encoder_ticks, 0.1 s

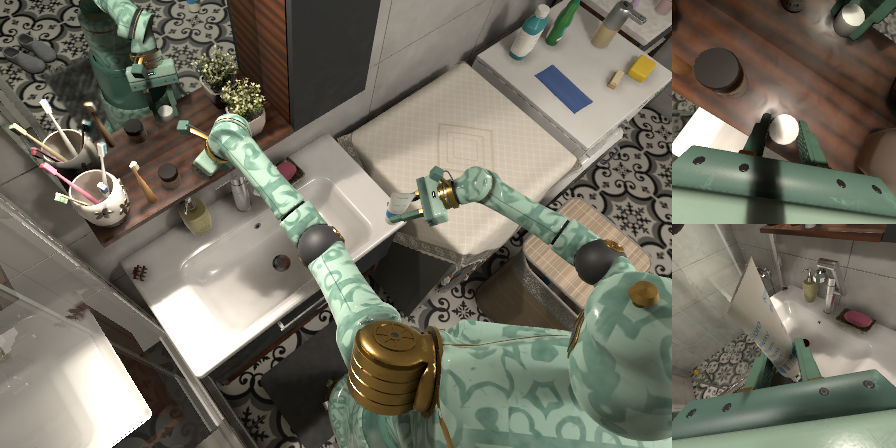R joints 60 -2 -80 52 -79 57 -90, 432 161 1180, -18 85 -50, 98 21 0, 30. L joints 50 17 45 61 120 94 -13, 485 626 1213, 21 44 -87, 91 -42 0, 37. Torso joints 617. Camera -90 317 2157, 43 -2 -90, 10 -99 7
2728,2026,1139,2643,1151,2702,1022,30,2612,2239,2565,2739,3410,3119,1896,37,617

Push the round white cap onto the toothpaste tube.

2728,2026,1139,2644,1150,2701,1023,0,2611,2239,2565,2740,3410,3119,1896,63,617
